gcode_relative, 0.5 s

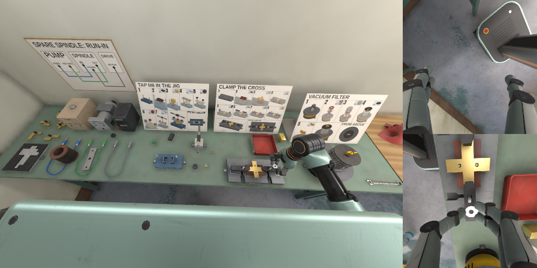R 355 -362 958, 1 0 -100, 100 0 1, 15, tips 0 -16 145, 12 16 146, -12 16 146. L 108 330 832, 0 0 -100, -64 -77 0, 126, tips 0 75 145, 12 -74 147, -12 -74 147. Base. Camera 120 2 1609, 54 2 -84, 3 -100 0

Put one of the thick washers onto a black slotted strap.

T1 G91 G1 X-1.1 Y0.1 Z-12.5 A0.1 B0.4 C0.0 S0.5
